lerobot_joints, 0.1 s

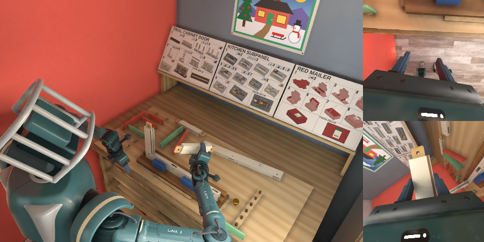R joints 73 56 -89 102 -19 -12 30, 612 -150 260, 80 58 -15, -32 20 -93, 49. L joints 78 44 -92 123 63 -83 71, 405 135 130, 25 -1 -97, -17 -98 -4, 66. Torso joints 431. Base. Camera -204 -673 1154, 63 49 -61, 63 -78 3
{"right_j1.pos": 73.0, "right_j2.pos": 55.8, "right_j3.pos": -88.9, "right_j4.pos": 102.3, "right_j5.pos": -19.3, "right_j6.pos": -11.8, "right_j7.pos": 29.6, "right_grip.pos": 45, "left_j1.pos": 78.2, "left_j2.pos": 43.5, "left_j3.pos": -92.3, "left_j4.pos": 123.0, "left_j5.pos": 63.0, "left_j6.pos": -83.3, "left_j7.pos": 71.1, "left_grip.pos": 60, "t1.pos": 431.3, "forward.pos": 0.0, "left.pos": 0.0, "turn_left.pos": 0.0}

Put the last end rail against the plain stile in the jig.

{"right_j1.pos": 71.8, "right_j2.pos": 56.4, "right_j3.pos": -88.1, "right_j4.pos": 104.2, "right_j5.pos": -14.6, "right_j6.pos": -16.0, "right_j7.pos": 33.2, "right_grip.pos": 36, "left_j1.pos": 78.2, "left_j2.pos": 43.6, "left_j3.pos": -92.2, "left_j4.pos": 123.0, "left_j5.pos": 63.0, "left_j6.pos": -83.2, "left_j7.pos": 71.1, "left_grip.pos": 60, "t1.pos": 431.3, "forward.pos": 0.0, "left.pos": 0.0, "turn_left.pos": 0.0}
